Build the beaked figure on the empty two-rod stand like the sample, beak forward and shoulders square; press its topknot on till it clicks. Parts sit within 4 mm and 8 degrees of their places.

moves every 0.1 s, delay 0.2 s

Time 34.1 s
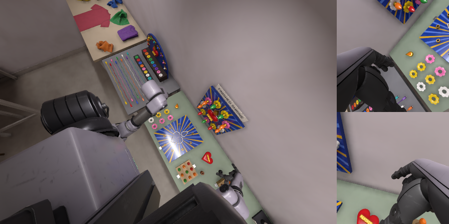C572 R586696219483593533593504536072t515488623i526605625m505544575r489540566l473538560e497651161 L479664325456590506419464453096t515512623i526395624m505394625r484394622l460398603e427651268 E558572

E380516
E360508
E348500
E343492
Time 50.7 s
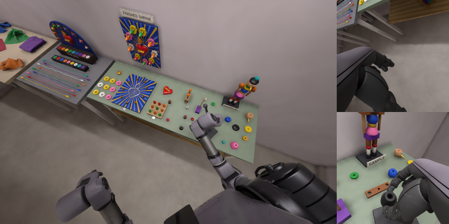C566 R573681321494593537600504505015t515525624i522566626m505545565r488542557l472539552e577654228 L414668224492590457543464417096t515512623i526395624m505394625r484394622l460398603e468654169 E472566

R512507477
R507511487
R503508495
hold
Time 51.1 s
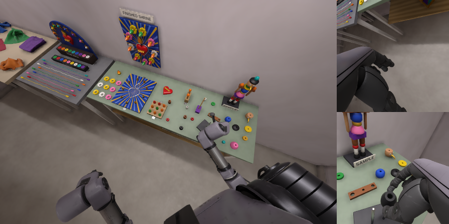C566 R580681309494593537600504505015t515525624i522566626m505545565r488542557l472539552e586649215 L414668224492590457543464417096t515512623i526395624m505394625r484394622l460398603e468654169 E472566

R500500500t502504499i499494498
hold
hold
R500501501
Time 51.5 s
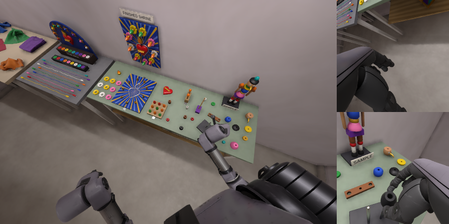C566 R581683307494593537600504505015t515525624i522566625m505545565r488542557l472539552e587649213 L414668224492590457543464417096t515512623i526395624m505394625r484394622l460398603e468654169 E472566

R500502501
R500503501
R501503501
R501503501
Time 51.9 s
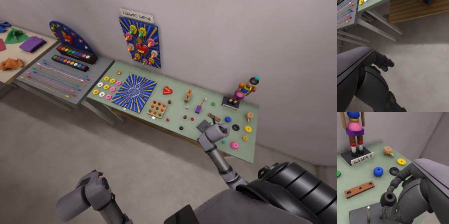C566 R581684308494593536600504505016t516524624i522565625m505545565r488542557l472539552e587649213 L414668224492590457543464417096t515512623i526395624m505394625r484394622l460398603e468654169 E472566

R500504500
R500505500
R500505500
R500504500
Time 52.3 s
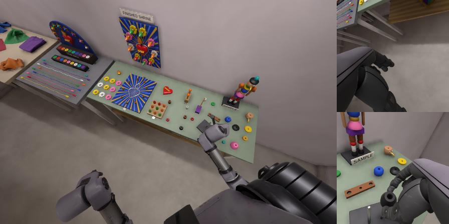C566 R581685308494593537600504505016t516524624i522565625m505545565r488542557l472539552e587649213 L414668224492590457543464417096t515512623i526395624m505394625r484394622l460398603e468654169 E472566

R500503500
R500502500
R500501500t500506499
hold
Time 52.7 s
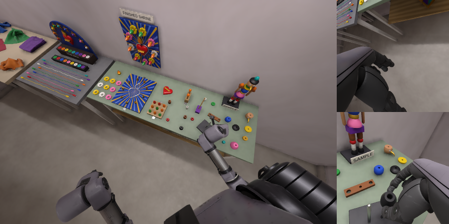C566 R581687308494593537600504505016t516524624i522565625m505545565r488542557l472539552e587649213 L414668224492590457543464417096t515512623i526395624m505394625r484394622l460398603e468654169 E472566

hold
R500511500
R500523500
R500532500
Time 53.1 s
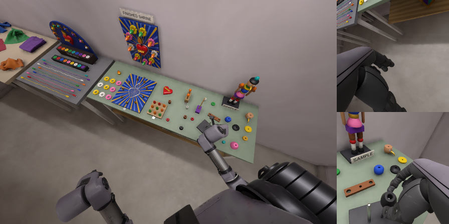C566 R581688308494593537600504505016t515524624i522565625m505545565r488542557l472539552e587649213 L414668224492590457543464417096t515512623i526395624m505394625r484394622l460398603e468654169 E472566

R500536500t502506499
R500539499t502507499
R500539499t502508499i500493498
R500534500t501510499i499492498m500500499r500500499l500500499
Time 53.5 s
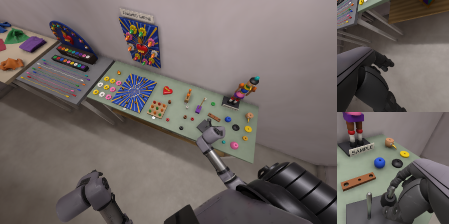C566 R581701308494593536600504505016t515524624i522565625m505545565r488542557l472539552e586649213 L414668224492590457543464417096t515512623i526395624m505394625r484394622l460398603e468654169 E472566

R500526500t501511498i499490497l500501499
R500514500t501512497i499489496r500501499
Rt502510498i499490497m500500499
Rt502505499i499494499
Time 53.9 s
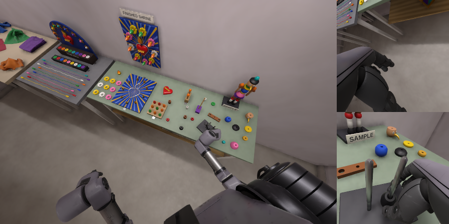C566 R581715308494593537600504505015t515526624i522566625m505545564r488542557l472540552e583650214 L414668224492590457543464417096t515512623i526395624m505394625r484394622l460398603e468654169 E472566

R500500500i499495499
Rt501503499i499496499m500500501r500499501
R500501500500501500500t500501500i500498500r500499500
R501502500t499500500i500500499m500500501r500500499
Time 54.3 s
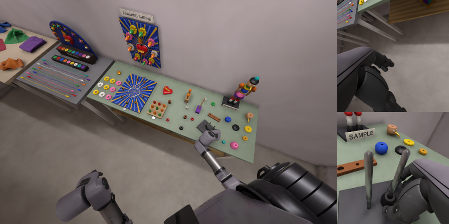C566 R581716308494593537600504505015t515525624i522566625m505545563r488543556l472540551e583650214 L414668224492590457543464417096t515512623i526395624m505394625r484394622l460398603e468654169 E472566

Rm500500499r500501499
Rt499500500i500501500m500500499r500501500
Rt500499500i500501500
R500499498t500497500i500503500
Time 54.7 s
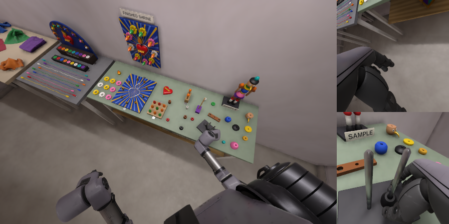C566 R581717308494593537600505504017t515524625i522567625m505545564r488543556l472540551e583650215 L414668224492590457543464417096t515512623i526395624m505394625r484394622l460398603e468654169 E472566

R502492492t500492499i500507500m500499503r500499503l500499502
R503483485500499500500t500493500m500499507r500497506l500499504
R503469484500497500500t500496500m500498507r500497507l500499504
R503457486500496500500i500502500m500500506r500498506l500499504
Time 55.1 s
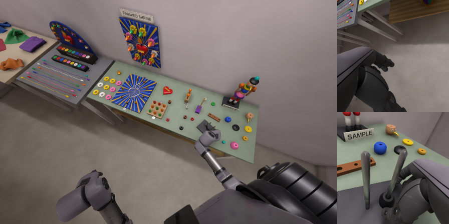C566 R581715307494593536600504504022t515521624i523570625m505544564r488543557l472540552e583650213 L414668224492590457543464417096t515512623i526395624m505394625r484394622l460398603e468654169 E472566

R502450492500495500500t500501500m500500504l500499504
R500449499500494500500m500501503r500500502l500499503
R494451509500494500500l500499502
R487457518500495500500m500500501r500500501
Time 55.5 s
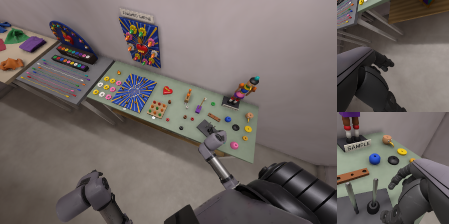C566 R582698301492593536599505510028t514517624i523575625m505543572r489540565l473539557e589645204 L414668224492590457543464417096t515512623i526395624m505394625r484394622l460398603e468654169 E472566

R477468529500495500500
R471479538500494500500
R468491543500494500500
R468499543500494500500
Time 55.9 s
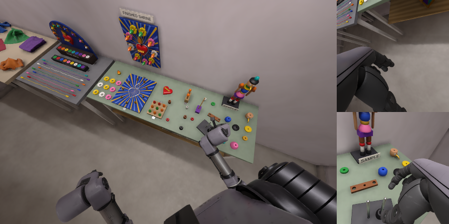C566 R577680308489593535598505518027t515517624i523575625m505543574r489540566l473538559e586648211 L414668224492590457543464417096t515512623i526395624m505394625r484394622l460398603e468654169 E472566

R466506543500494500500
R468511541500494500500
R470518539501494500500
R471524539501494501500
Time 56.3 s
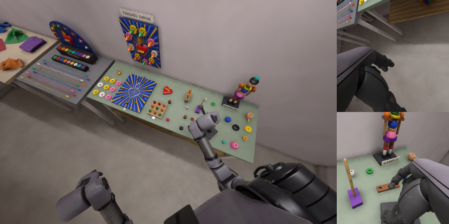C566 R562678327486593533596505527027t515517624i523575625m505543574r489540566l473538559e570655229 L414668224492590457543464417096t515512623i526395624m505394625r484394622l460398603e468654169 E472566

R473530535500494501500
R474535533500494500500
R477537529501494500500
R480537526501495501500
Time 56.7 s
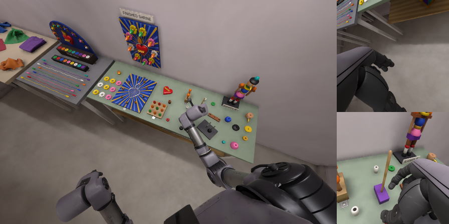C566 R549688343483593532593505536027t515517624i523575625m505543574r489540566l473538559e559655242 L414668224492590457543464417096t515512623i526395624m505394625r484394622l460398603e468654169 E472566

R486531519500496501500
R491523513500497500500
R496513506
hold
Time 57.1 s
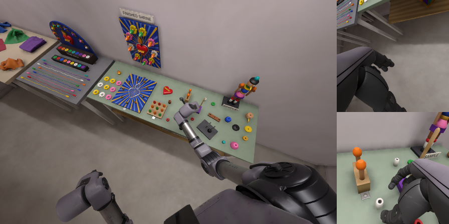C566 R540704355480593530590505543027t515517624i523575625m505543574r489540566l473538559e553654252 L414668224492590457543464417096t515512623i526395624m505394625r484394622l460398603e468654169 E472566

hold
hold
R503506504t500502500i500500501
R506511508t501505500i500496500
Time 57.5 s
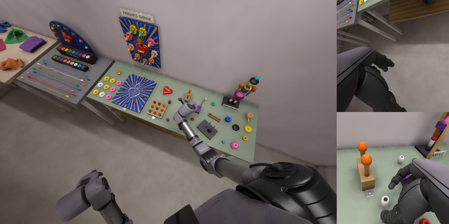C566 R539707356480593530590505544027t515517624i523575625m505543574r489540566l473538559e553653254 L414668224492590457543464417096t515512623i526395624m505394625r484394622l460398603e468654169 E472566

R505515507i500496500
R502518503t500501500i500499500
R500519499t500505499i499495499m500500499r500500499
R500517499t500501500i500499500m500500501r500500501
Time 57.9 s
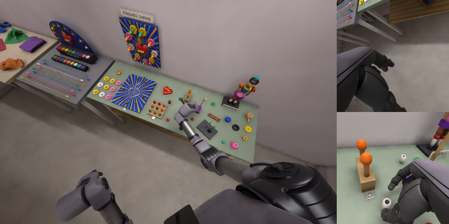C566 R540711359480593530590505544022t515521624i523572625m505543574r489540566l473538559e553653256 L414668224492590457543464417096t515512623i526395624m505394625r484394622l460398603e468654169 E472566

R500510500t500501500i500498500m500500501r500500501
Rt500506499i499494499m500500499r500500499l500500499
Rt500501500i500499500m500500499r500500499l500500501
Rt500499501i500502501m500501500l500500501
